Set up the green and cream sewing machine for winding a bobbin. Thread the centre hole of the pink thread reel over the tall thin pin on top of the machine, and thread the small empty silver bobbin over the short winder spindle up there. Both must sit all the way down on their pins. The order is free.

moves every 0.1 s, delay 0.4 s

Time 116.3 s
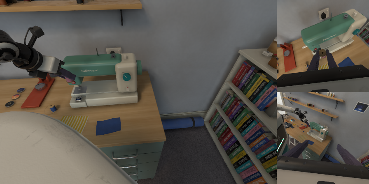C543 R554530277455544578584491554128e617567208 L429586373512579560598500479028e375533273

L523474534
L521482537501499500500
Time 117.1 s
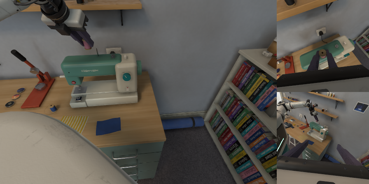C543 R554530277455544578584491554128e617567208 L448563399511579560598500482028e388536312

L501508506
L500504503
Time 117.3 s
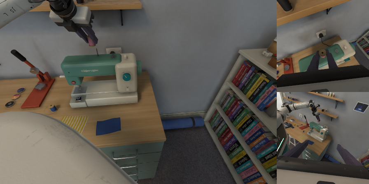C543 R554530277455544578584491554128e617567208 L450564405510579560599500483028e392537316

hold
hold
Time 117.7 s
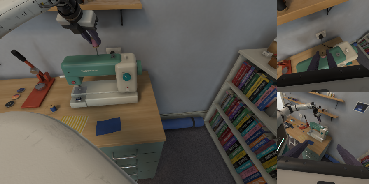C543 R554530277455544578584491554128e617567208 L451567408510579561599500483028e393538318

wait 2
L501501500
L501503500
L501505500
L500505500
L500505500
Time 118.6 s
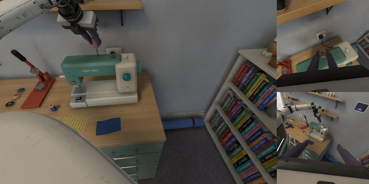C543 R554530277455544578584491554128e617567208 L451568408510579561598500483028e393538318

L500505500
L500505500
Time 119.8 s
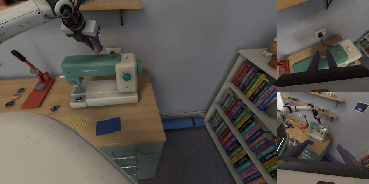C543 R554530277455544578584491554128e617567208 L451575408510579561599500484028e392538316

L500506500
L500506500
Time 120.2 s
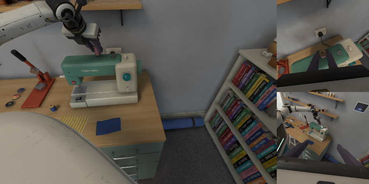C543 R554530277455544578584491554128e617567208 L451578408510579561599500484028e391537316

hold
hold
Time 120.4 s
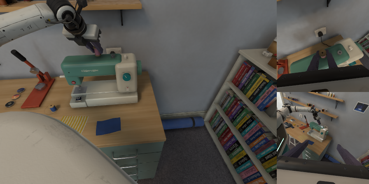C543 R554530277455544578584491554128e617567208 L451579408510579561599500484028e391537316

hold
L500502500500500500520
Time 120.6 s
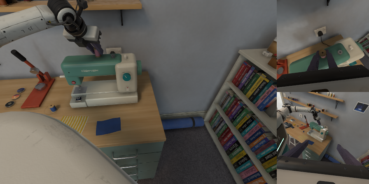C543 R554530277455544578584491554128e617567208 L451580408510579561599500484028e391537316

hold
hold
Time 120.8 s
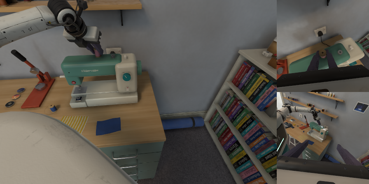C543 R554530277455543578584491554128e617567208 L451580409510578561599500484028e391537316

hold
hold
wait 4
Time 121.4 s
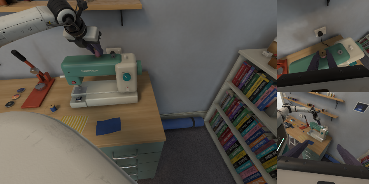C543 R554530277455543578584491554128e617567208 L451580408510578561599500484028e391537315

hold
L499497496
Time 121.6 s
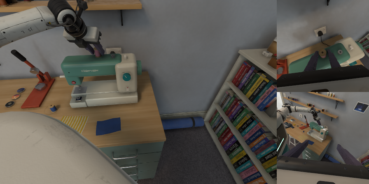C543 R554530277455544578584491554128e617567208 L451580408510579561599500484048e391537315

L498492490
L497485482
L496480474e489496485
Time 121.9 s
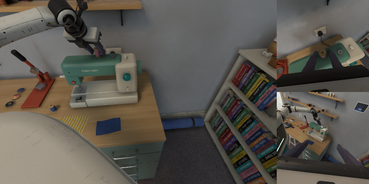C543 R554530277455544578584491554128e617567208 L451580408510579561599500484048e391537315

L494479469502500500500e485497478
L494481467503500499500
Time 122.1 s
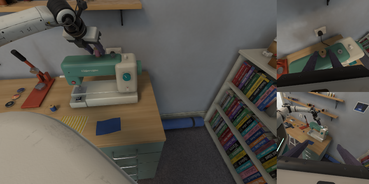C543 R554530277455544578584491554128e617567208 L451579406510579561599500484048e390537314

L494484469502500499500
L495487474502500500500
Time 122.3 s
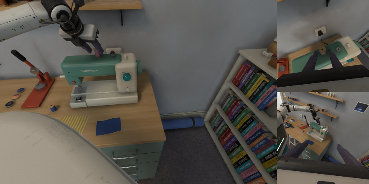C543 R554529277455544578584491554128e617566208 L450574401510578561599500484048e388535311

L497491480503500500500
L498494486503500499500
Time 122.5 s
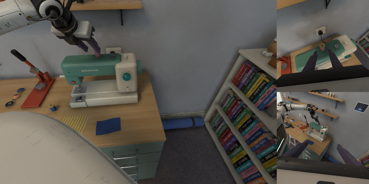C543 R554529277454544578584491554128e617566208 L449570393511576564599500484048e384534305

L499496492
L500498497
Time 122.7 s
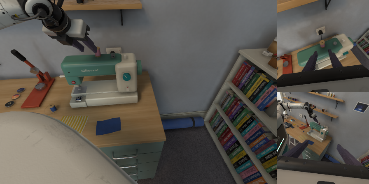C543 R554529277454544578584491554128e617566209 L448567387511575565599500484048e382533300

L500500499500501500500
hold
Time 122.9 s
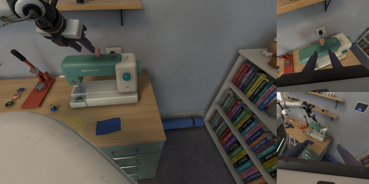C543 R554529277454544578584491554128e617566209 L447565384511573567599500484048e380532296

L500500500500500500500
hold
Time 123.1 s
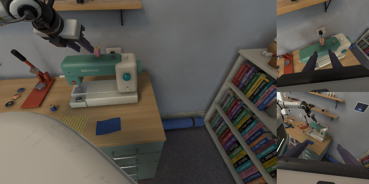C543 R554529277454544578584491554128e617566208 L447565383511573567599500484048e380532295

hold
hold
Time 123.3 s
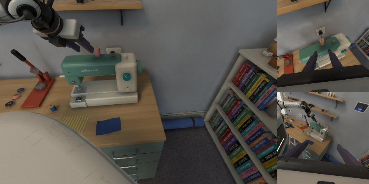C543 R554529277454544578584491554128e617566208 L447565383512573567599500483048e380532295

hold
hold
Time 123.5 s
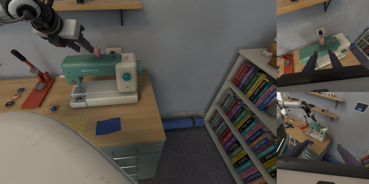C543 R554529277455544578584491554128e617566208 L447565383512573567599500483048e380532295

hold
hold
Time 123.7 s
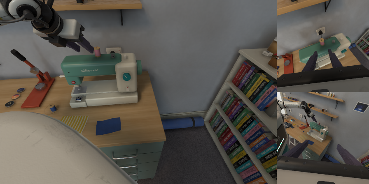C543 R554529277455544578584491554128e617566208 L447565383512573567599500483048e380532295

hold
hold
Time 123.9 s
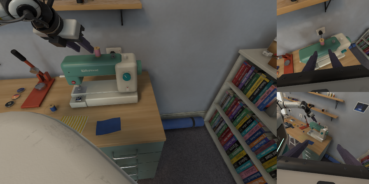C543 R554529277455544578584491554128e617566208 L447565383512573567599500483048e380532295

hold
hold
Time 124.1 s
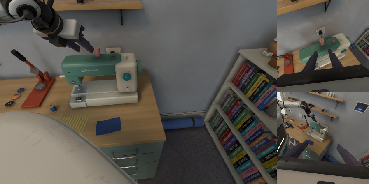C543 R554529277455544578584491554128e617566208 L447565383512573567599500483048e380532295

hold
hold
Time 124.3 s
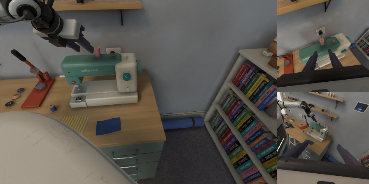C543 R554529277455544578584491554128e617566208 L447565383512573567599500483048e380532295

done
